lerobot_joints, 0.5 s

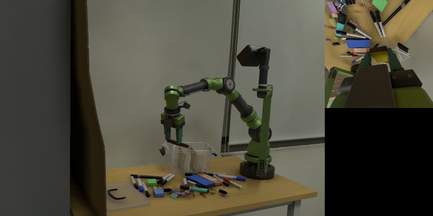R joints -34 38 24 66 -66 116 -54, 350 309 207, 2 -34 -94, 95 -28 12, 49. Camera -82 1739 545, 32 -94 -13, -94 -33 4
{"j1.pos": -34.2, "j2.pos": 38.0, "j3.pos": 24.2, "j4.pos": 65.9, "j5.pos": -65.7, "j6.pos": 116.4, "j7.pos": -54.1, "grip.pos": 53}

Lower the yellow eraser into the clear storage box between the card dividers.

{"j1.pos": -11.7, "j2.pos": 10.9, "j3.pos": 28.5, "j4.pos": 93.9, "j5.pos": -38.5, "j6.pos": 81.9, "j7.pos": -34.6, "grip.pos": 52}
